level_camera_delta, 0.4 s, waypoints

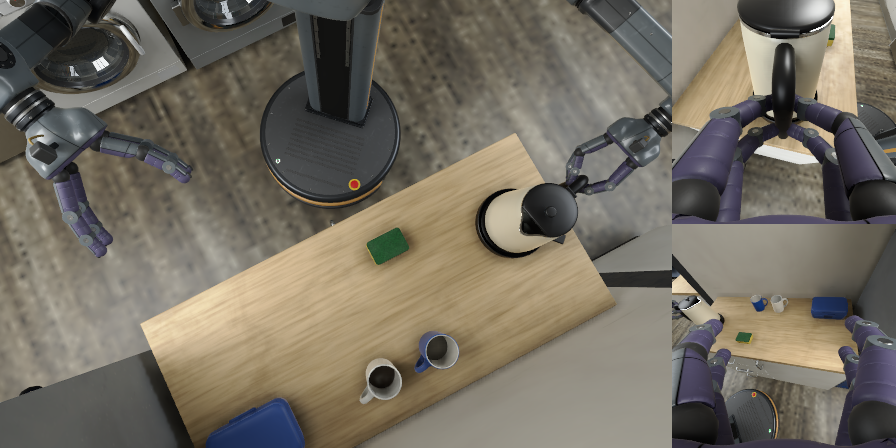R -315 682 120, 59 53 -61, -76 13 -63, 151, tips 22 -87 176, 22 87 176, -22 87 176, -22 -87 176. L 546 997 232, -61 61 -50, -63 1 78, 0, tips 23 10 175, 22 -10 175, -22 -15 175, -22 14 174. Camera 2023, -1 99 13, 100 1 0

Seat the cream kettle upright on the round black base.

R499500501500500500500 L498501500501500500500t500501500i500500500m500500500r500500500
